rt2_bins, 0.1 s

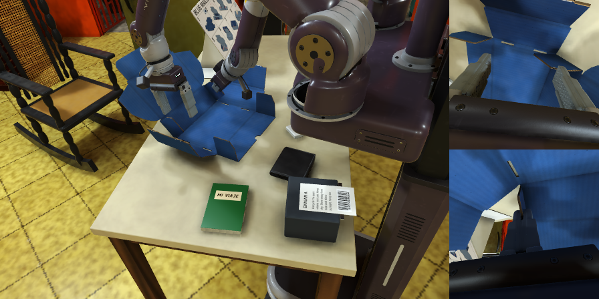R 502 -96 77, 66 -25 -71, 20 97 -15, 2. L 476 133 135, -19 0 -98, 98 -2 -19, 92. Base. Camera -72 679 634, 45 -60 -66, -85 -52 -11

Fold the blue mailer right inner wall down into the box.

0 125 128 127 127 118 129 255 128 128 128 128 128 128 6 128 128 128
